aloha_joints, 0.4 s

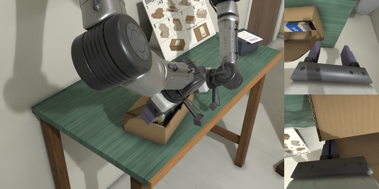R joints -20 21 -99 69 -85 -93 131, -56 -112 101, 91 6 -41, -6 100 1, 2. L joints -50 41 -65 110 -71 -62 94, -108 185 183, 50 -3 -86, 17 98 7, 60. Torso joints 660. Base. Camera -476 836 770, 44 -69 -58, -85 -53 -1
[-0.879, 0.718, -1.132, 1.923, -1.244, -1.087, 1.649, 0.64, -0.346, 0.369, -1.735, 1.210, -1.490, -1.630, 2.293, 0.02, 0.660, 0.000, 0.000, 0.000]

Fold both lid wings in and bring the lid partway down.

[-0.636, 0.858, -1.178, 2.274, -0.346, -1.253, 0.755, 0.96, -0.346, 0.369, -1.736, 1.209, -1.493, -1.631, 2.296, 0.00, 0.660, 0.000, 0.000, 0.000]
